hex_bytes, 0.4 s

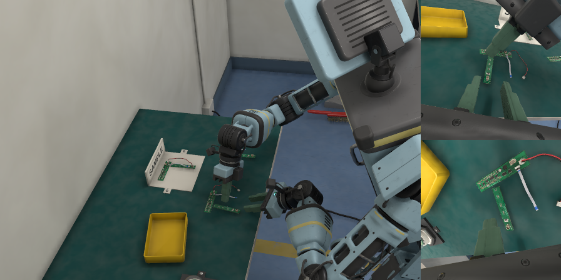R -55 1228 1116, -17 92 -36, 50 40 77, 0. L 25 1232 1088, -79 50 35, 41 0 91, 34. Base. Camera 1289, -6 66 75, 100 8 0

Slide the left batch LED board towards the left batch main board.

818871938802813807FFF7577D9A1F800800800B09800800800
